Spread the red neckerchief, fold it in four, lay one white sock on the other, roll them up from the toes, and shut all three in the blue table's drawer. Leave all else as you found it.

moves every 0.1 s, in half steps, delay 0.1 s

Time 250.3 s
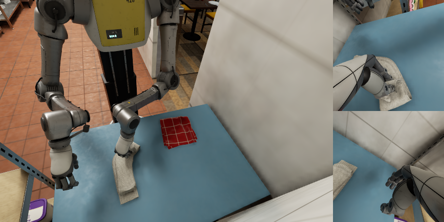C548 R425666306500600500518500402050t513518634i525584635m507584635r489584632e370642398 L466693351515594531539466585006t516463633i525443636m507440635r489437633e518635429

L502496504i500487499m500491500
R500496502 L500488502i499492499
L498462496498500502500t500501500
R505500510500502500500 L498436496494500502500
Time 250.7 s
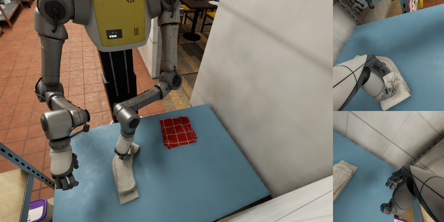C548 R425665306500600500518500402050t513518634i525584635m507584635r489584632e370642398 L466692351514594531539466586029t515472634i524426635m507428635r489427632e519634428

R516502529500510500500 L511426509490494503500i501502501
R532506554500518500500 L528432530486488505500
R548508581500524500500e550526553 L546450553484482505500
R557510596500528500500e561526564 L555462566482480505500
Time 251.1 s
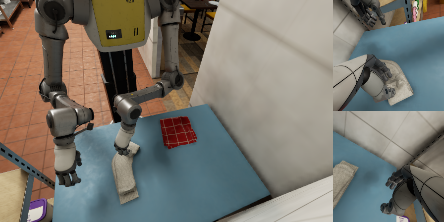C548 R431667315500600500507500400050t513518634i525584635m507584635r489584632e376646405 L470677354509597522534476591029t515472634i525427636m507427635r489427632e526637436

R561510602500532500500e560522562 L557470572482478503500i500501500
R561510600502532502500e539512539 L557472572482478503500
R559510598502532502500e526506522 L557472572484478505500e523526605
R557512596500532500500e540508531 L559474570484478505500e518522609
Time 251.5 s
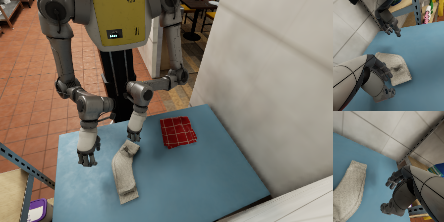C548 R443669336500600500485500401050t513518634i525584635m507584635r489584632e384649415 L481671368503600510520490598028t515472634i525427636m507427635r489427632e533643457

R562518590500532500500e565512548 L565476570484476503500
R566520578500530502500e575508547 L575480569486474501500
R560520558496522504500 L589488564492470501500
R553522540492516505500 L596494557498466500500
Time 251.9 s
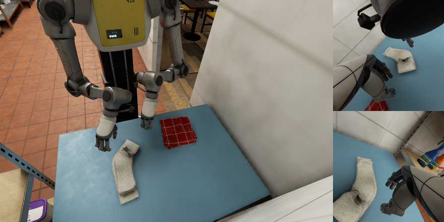C548 R455673351499600498465497406050t513518634i525584635m507584635r489584632e397651424 L496666381500600500501500600028t515472634i525427636m507427635r489427632e537645479

R548526529492514505500 L600498551500464500500
R548526525492512503500e541500507 L600498547500466498500
R548524523490512503500e531500488 L597500545502468498500
R543522519490510503500e527498478 L589500542502470498500
